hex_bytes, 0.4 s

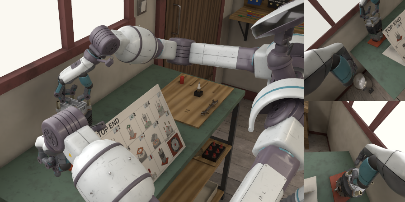R -259 748 1232, -3 100 -1, -96 -3 -27, 9, tips 24 37 133, 26 79 135, 8 54 92. L -245 752 853, 0 100 0, 67 0 -74, 0, tips 29 -55 100, 26 -61 154, 8 -55 93. Base. Camera 1038, 2 51 86, 100 -3 0

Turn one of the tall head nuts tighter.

7FA7F484180180771CECA800800800800800800800800800800800800800800800FFF800800800800800800800800800800800800
